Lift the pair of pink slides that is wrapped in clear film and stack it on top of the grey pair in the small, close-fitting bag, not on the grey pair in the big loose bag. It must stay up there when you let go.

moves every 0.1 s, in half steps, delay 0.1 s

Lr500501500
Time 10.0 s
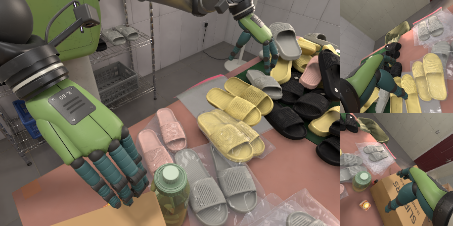C544 R480570295500600500583500444096t515488623i521606624m504606625r487607622l472604602e378548307 L562588397499600500417499555096t515512623i521394624m504394625r487393622l472396602e532575488

R501500506500496500500t500501501i500497501r500495500l500497502 L498500500t500499500i500503501r500505500l500503502
R501500516500490500500t500512503i500494502m500497501 L494500497500498500500t500488503i500506502m500503501
R503500537502480502500t500502501i500498501m500497500r500498500l500499501 L489502494500496502500t500498501i500502501m500503500r500502500l500501501
R503500558504468503500t500509502i500496501m500498500r500499500l500499501 L481502490500496502500t500491502i500504501m500502500r500501500l500501501
R503502580503456505500t500519502i500491502m500496500 L474502487499494504500t500481502i500509502m500504500
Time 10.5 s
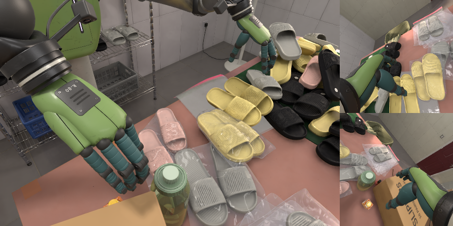C544 R480570302499600501590501457093t515494625i521601626m504603626r487603622l472602604e378549307 L560589395499600500416499553093t515506625i521399626m504397626r487397622l472398604e532574487

R498504599501446504500t500499500i500501500m500501500 L467502482501492504500t500501500i500499500m500499500
R491508614503442507500t500504501i500502500m500497500 L459506478501490506500t500496501i500498500m500503500
R483512621502442509500t500487498i500508498m500499500e509508504 L454508475499488506500t500512498i500492498m500501500
R476518630502440509500 L448508474499486508500
R469522622502442509500 L448510476500484508500t500507498
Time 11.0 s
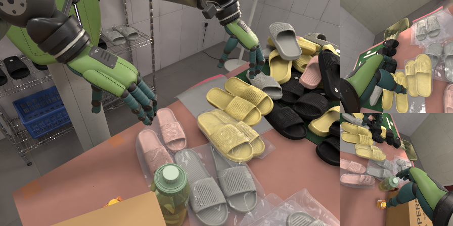C544 R477572332492600500599508508091t515495625i521600626m504601626r488602622l472601604e380552308 L548590389493600500411494545090t515504625i521400626m504399626r488398622l472399604e538566483

R461530619500440510500 L448514476500484508500
R457536610498442512500 L450514476500486508500
R454542603497440514500 L446518474500486508500e510534445
R452544593496440511500 L448520474500486508500e510520447
R452548583494442511500 L450520476500486508500e509512453
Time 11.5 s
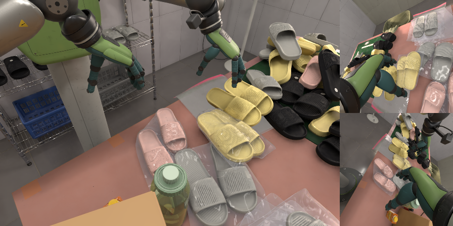C544 R465582361484598490579518559094t515492624i521601626m504601626r488602622l472601604e386558310 L534594383486599499406488531093t515507624i521399626m504399626r488398622l472399604e542569470

R452550572494442511500 L449524478500486508500e509512455
R451556564492440511500 L451528481500486508500e506510456
R453558554490442508500 L455530481500486508500e505508460
R459558545488442508500 L456532484500486508500e503508462
R464560538489440506500 L458534486500486508500e500510465
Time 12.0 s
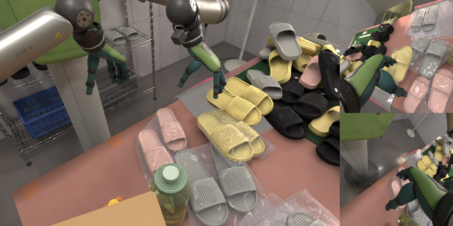C544 R453597377486595472535531589094t515492624i521601626m504601626r488602622l472601604e393564314 L521602377480598497404481519093t515507624i521399626m504399626r488398622l472399604e543572458

R470562531489442504500 L461538489499486508500e499512471
R473564525487442504500 L461542489499486508500e499512475
R482566521487440502500 L467544492500486508500e498508477
R488566520488440500500 L471546494500486508500e499506482
R493566517488440498500 L474548497500484508500e496510489
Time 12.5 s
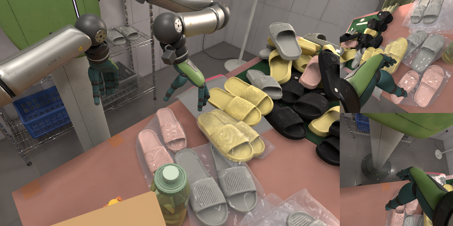C544 R447616384506590457478543587094t515492624i521601626m504601626r488602622l472601604e401569319 L510614375473596493404473504093t515507624i521399626m504399626r488398622l472399604e543574451

R499564514490442498500 L478546500500486508500
R505564515491442496500 L481548503501486506500
R512562514491440494500 L487546504499486506500
R514554511493442495500e523516521 L491540502499488506500
R517546509493446495500e510538524 L493536503501490506500
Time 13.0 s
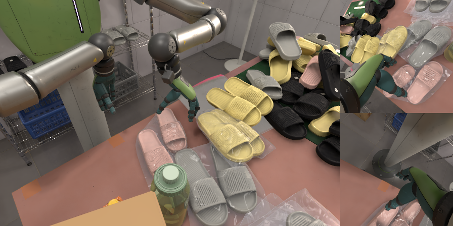C544 R450631387530586459441551563094t515492624i521601626m504601626r488602622l472601604e408572324 L506625375469594490406468493093t515507624i521399626m504399626r488398622l472399604e541580451

R518540512495452495500e499556526 L493532505499492504500
R518536514497458495500e491560527 L495528505499494504500
R516528511497466495500e489552524 L499522504501494504500
R513524508497472495500e488544520 L500518502
R509516506499482496500e491530515 L500510502500496500500
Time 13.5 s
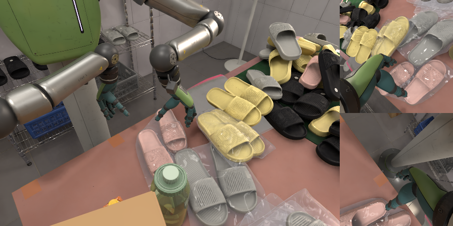C544 R455640390547583469425556536094t515492624i521601626m504601626r488602622l472601604e407586331 L505632376466593488407464487093t515507624i521399626m504399626r488398622l472399604e539582453

R507510505498488498500e492524511 L500508502
R504504503e495514507
L500502502500500502500
L500500500
hold
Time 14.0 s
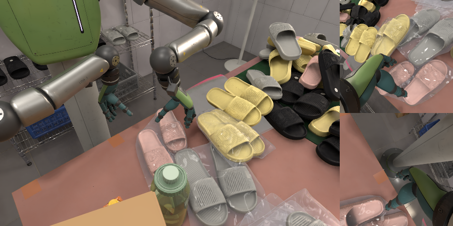C544 R456641391550582471424557531094t515492624i521601626m504601626r488602622l472601604e406589333 L505633377465593488408464486093t515507624i521399626m504399626r488398622l472399604e539582454

hold
R500502500 L500514502
Re491514504 L501536506
R502504500e488522508 L503552507
R502504500e488520510 L501554504
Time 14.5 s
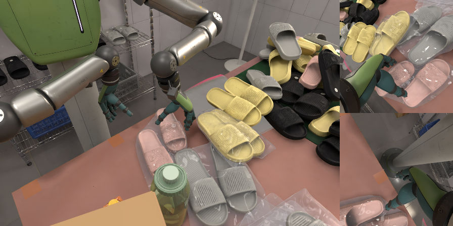C544 R456642391550582472424557531094t515492624i521601626m504601626r488602622l472601604e404592334 L505640377465593488408464486093t515507624i521399626m504399626r488398622l472399604e538584455

R502506500e491516506 L493542503
R500508500 L484520501
R502510500 L472506499
R502510500 L456502498
R502510500 L443502497
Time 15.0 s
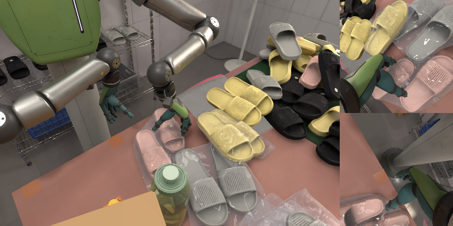C544 R457644391550582471424557531094t515492624i521601626m504601626r488602622l472601604e403594335 L499646378466593488408464486093t515507624i521399626m504399626r488398622l472399604e536589453

R502512500 L435502498
R502512500 L435502498
R502512500 L435500498e476532465
R502512498 L443500497m500500499e480526468
R502512498e491514506 L458502498
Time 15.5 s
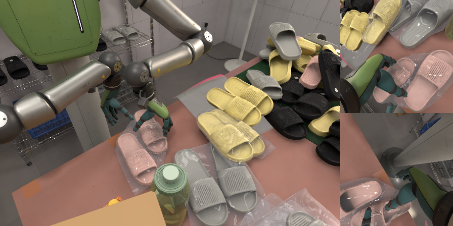C544 R458648391550582471424557531094t515492624i521601626m504601626r488602622l472601604e403595336 L481646377466593488408464486093t515507624i521399626m504399625r488398622l472399604e529598445

R502512500e488518508 L483500491501508504500i500500499
R502510500 L515494476502520513500
R504510501 L529496455501526518500i500500499
R502510500 L524502437500528520500m500500501
R502508500 L509512432501528518500i500500501
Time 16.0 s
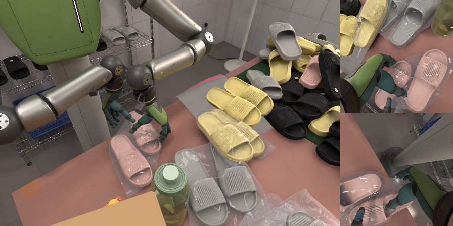C544 R458650391550582471424557531094t515492624i521601626m504601626r488602622l472601604e402597337 L484645369454589495411454501093t515507624i521399625m504399625r488398622l472399604e531595442

R500506498 L499522439501528518500
R500504500 L498524457501526518500
R500504500 L501522474501528518500
L502514488499520514500
hold
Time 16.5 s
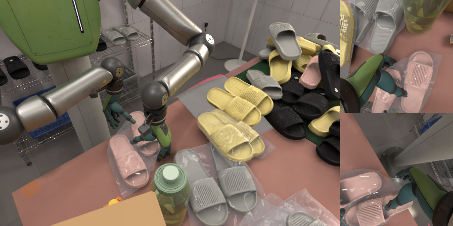C544 R458651391550582471424557531094t515492624i521601626m504601626r488602622l472601604e401598337 L483650359440580509423440521093t515507624i521399626m504399626r488398622l472399604e531595437

hold
R501500496500498498500 L500500500
R505498472500490498500 L496500491500490500500
R510496449500482500500 L487500481500482500500
R517498454500486500500 L480500486500484500500
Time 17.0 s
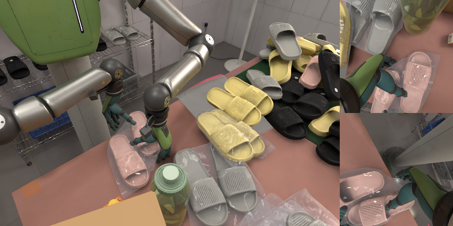C544 R460651385552582475422558526094t515492624i521601626m504601626r488602622l472601604e400595334 L482651357439579505422440516093t515507624i521399626m504399626r488398622l472399604e529596436

R523502478 L476500498
R522502492500498500500 L479500504
R518500493 L485498503i500501500
R515492495i501494502m500499500 L491490504e505494495
R513478494i501491502m500497500 L497478504i499504500
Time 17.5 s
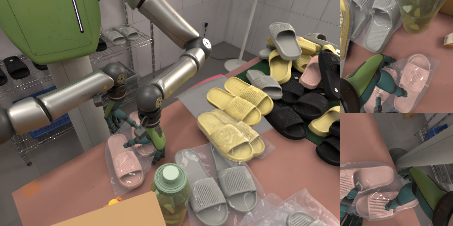C544 R463650383552583477421556524096t515492624i520607624m504605625r487604621l472601604e401593333 L478650356440580503421440514095t515507624i522396625m504398626r488397621l472399604e528597434

R518460493i501491502m501495500r500496501 L508460501i499505500
R523448496i501493501e518486499 L516450501i499506501r499503501
R533448500m500496500r500495501e519502516 L524450504i499506501
R536454503i502494501m500498500r500499500e522508523 L531454506i499505502r499504501
R526474503i502494502 L521472508i499505502
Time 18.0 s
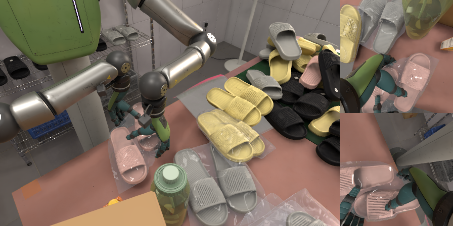C544 R469639383552582477421557524094t515492624i520601625m504601625r487601622l472601604e405592335 L483638357440580503421440514094t515507624i521398624m504399626r488397621l472399604e533592435

R512490500t499501500 Lr498504501
Lr498504501
Rm500499501 Lr498505501
R504498499 L498500502i499505501
R508490500 L501492504
R516478503500498500500t499502500 L509480508502498500500
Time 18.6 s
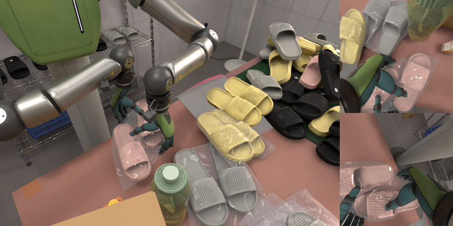C544 R471637383552582477422557524094t515492624i521601625m504601626r487602622l472601604e407591336 L485636357440580503421440514093t515507624i521399625m504399626r487398622l472399604e534591435

R528462505500494500500i501494502m499499500 L524464515502494500500
R537450507498488500500e541458500 L539450522502488500500
R550442507498478500500e552434496 L558442527500478502500r499505501
R558442503498470498500t500501501i501493502e554418492 L572442528500470502500
R570446495500468498500e549416497 L585446526502468502500
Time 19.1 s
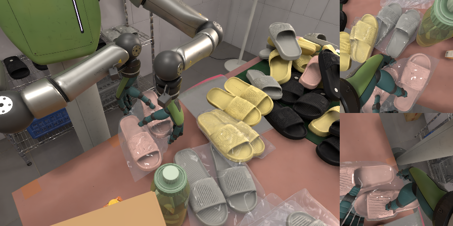C544 R479625385555582483419557514095t515493624i521602625m504602626r487602621l472601604e418578335 L496624361440580495420440505093t515507624i520399625m504399626r487398621l472399604e539583444

R580452489499468496500e544432506 L592452519502468502500i500504501
R589462480499474494500i501492502m500498500 L595466506502474502500i500504502
R589474472500482492500i501495501m500499500 L591478491502482502500
R589484458500490488500t499505501i500496501m501498500l500497502 L589486470r499506501
R585488447501496486500t499509502i500494502m501497500r500498500 L582492452
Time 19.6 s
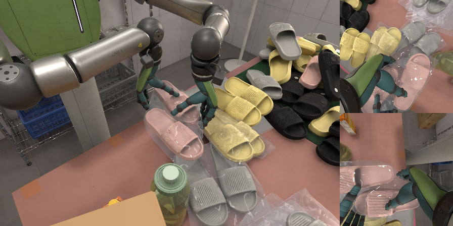C544 R500615381560580496420560497095t515493625i521603625m503602625r487602621l472601604e427566338 L521615361442580483421440487094t515507624i521398626m504399626r488398621l472399604e543575449

R568494431499498486500 L563498435
R552496418499498486500t499504501i501494502 L549502424500498500500
R547500413501498486500t499504501i501491503r500497501 L542502416
R547502413500500488500t499505501i501490503m500495501r500496501e493472482 L540504416
R541506420500500492500e500470488 L535508423
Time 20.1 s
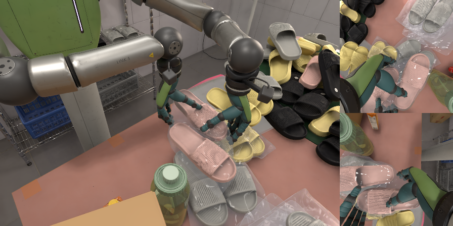C544 R516614362568573498427568496088t515499626i520603625m504601625r487601622l472596606e426562335 L538614342442580482421440487093t515507624i521399626m504399626r488399621l472399604e541576430

R536506427499500494500i501492502r500498500 L529512430i500504500r498505501
R530512437t499503500 L522514437i500503500
R524514448t500504501i501495502m500499500 L516516448
R518514457498500498500t500503500r500499500 L514514458i500499499r499504501
R512512468t500501500i500499500m500502499 L511512465500498500500i500497499
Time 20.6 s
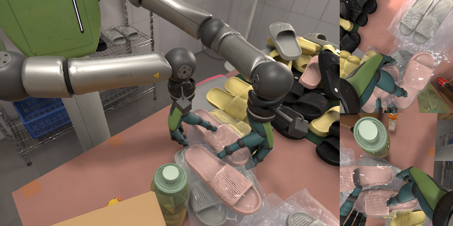C544 R524617344570571497429570496081t515503627i521598626m504598626r487598622l472596606e427561336 L545618325442580482421440486091t515507624i521403626m504399626r486400622l472398604e536575414

R508510477t500499500i500499500m500501500 L507508475i500496499r500502501l500502501
R507506485t500497500i500499500m500501500 L503504482i500497500
Rt499496499i500501500 L501502492r501502501l501502501
R502502500t499495499m500501500 Ll501503501
Lr501502500
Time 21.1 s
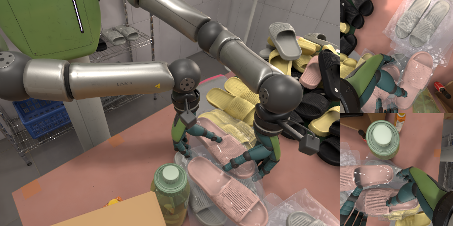C544 R525619340571570497429571496087t516499626i521602626m504600626r487598622l472596606e427562337 L547620321442580482421440486094t515507624i521399625m504399626r487400622l472399604e534574410

Rt499499500r501500500 Lr500501500l500503501
R500502500t500505501i500496501m500499500 L500502500
R498512498500496500500t500510502i500494502m500498500 L498512500500496500500l499501501e502498502
R494526497500494500500t500510502r500499500 L496526499500494500500r500499499l500501501
R491540496500492498500t500507501e489508492 L494540501500492500500l500502501
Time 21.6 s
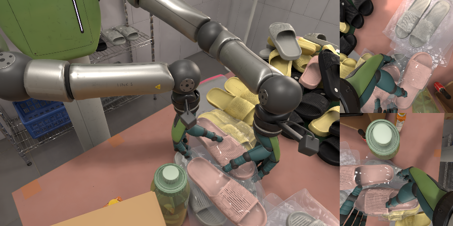C544 R525621340571570498430571495088t516498626i521602625m504600626r488599622l472596606e426563336 L546622321442580481422440485094t515507624i521399625m504399626r487400622l472399604e534575410

R489548494500492498500t500505501r499499500e494480487 L494548501500492500500l500503501
R491548494t499503500e503462493 L496548499500494500500l499502501
R495542495500498500500r500499500e512462502 L498544500
R498532500500498500500e511476506 L500530500r501500500l499501500
R498520498t499502500i500496501r500499500l500501500e507488505 L500520502l500503501
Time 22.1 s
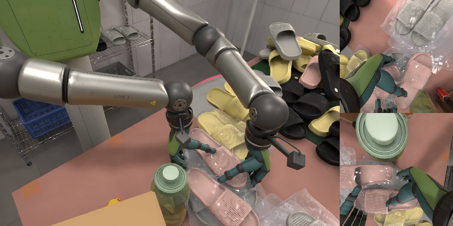C544 R523633339572569501431572492085t516500626i520601626m504599626r487598622l472596606e427556335 L545634321443579479422440482094t515507624i521399625m504399626r487399621l472399604e532579410

R500510500t499500500i500497501m500501500r500499500e505496505 L500510500l500503501
Rt499498500i500499500 L500504500l500501501
Rt500496499 Lr499500500l500502501
Ll500504502
R500502502t500502500i500499500r500499500 Ll501507503
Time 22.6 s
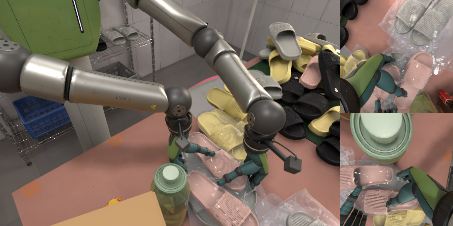C544 R523634339572570501431572492086t515498626i520598627m504600626r487597622l472597606e428556336 L545636321443580479422440482094t515507624i521399625m504399626r488399621l472401605e532580410

R496504501t500495499i501505498m500501500r500505500l500504498 L504500501
R491506502i501507498r500505500e489510492 L508502500
R487506504i501509497e486514487 L511502498
R485504505i500506498e484510487 L513502498
R483500505i500503499e483506485 L516500499l500501500
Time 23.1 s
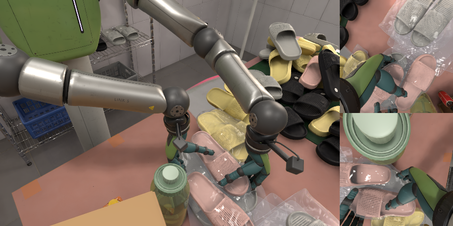C544 R521636340572569502431572492093t515492624i521599626m504601626r487602622l472601604e425558333 L547636321443580479422440482094t515507624i521399625m504399626r487399621l473406607e532579410

R482498507i500502499e483508485 L520500500
R483494505e483506485 L525496499l500499499
R485490505e485504485 L527492497l499494498
R491492504 L519494497l499493498
Ll499495498
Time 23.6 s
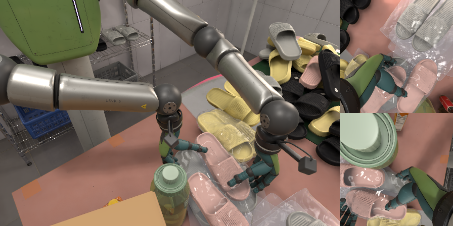C544 R516634341572569502431572492092t515492624i521597627m504601626r487602622l472601604e421559330 L553635320443579479422440482094t515507624i521399625m504399626r487399621l473402606e532577407

hold
hold
hold
hold
R495484505t500495499i500509498m500506500r500505500l500504498e491502492 L502482502t500504499i500496499m500496500r500496500l499494497
R488462512e482504486 L505462505t500505499i500495499m500495500r500495500
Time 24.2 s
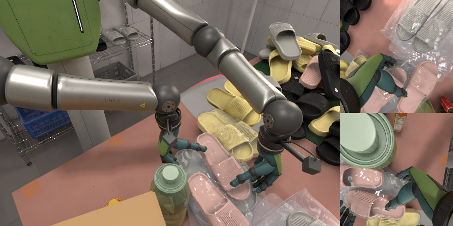C544 R516634341572569502431572492092t515492624i521597627m504601626r487602622l472601604e421559329 L554635320443580479422440481094t515507624i521399625m504399626r487399621l473402606e532577407

R480436521e475502479 L507434505r500495500l499494497
R475418526e478484477 L507418507
R470410531i500501500 L510410510
R467414536 L514414511
R469430533 L512430510
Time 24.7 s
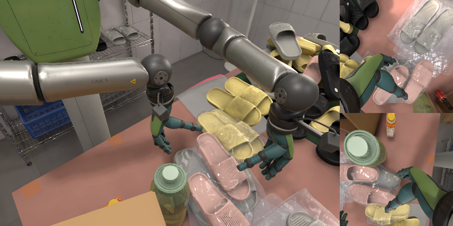C544 R509614348572569501431572492096t515487623i521606624m504607626r487607622l472604602e415554323 L556615322444580478422440481096t515512623i521396625m504394626r487393621l472396602e536569409

R475452526 L511450508
R487476514 L506476503
L502494502
hold
hold
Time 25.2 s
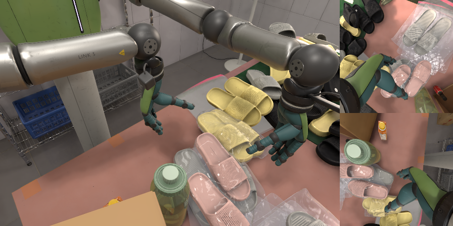C544 R505605352572569501431572492096t515488623i521606624m504607626r487607622l472604602e413550322 L558606324443580479422440481096t515512623i521396625m504394626r487393621l472395602e537567410

hold
hold
hold
hold
hold
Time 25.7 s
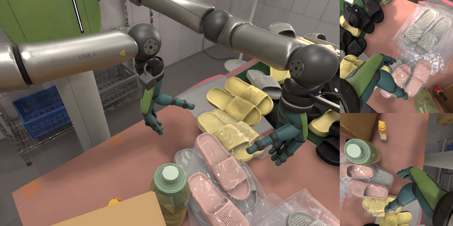C544 R505605353572569501431572492096t515488623i521606624m504607626r487607622l472604602e413550322 L558606324443580479422440481096t515512623i521396625m504394626r487393621l472395602e537567410

hold
hold
hold
hold
hold
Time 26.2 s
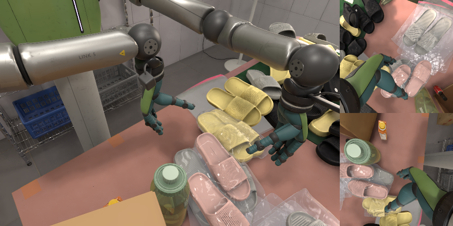C544 R505605353572569501431572492096t515488623i521606624m504607626r487607622l472604602e413550322 L558606324443580479422440481096t515512623i521396625m504394626r487393621l472395602e537567410

done
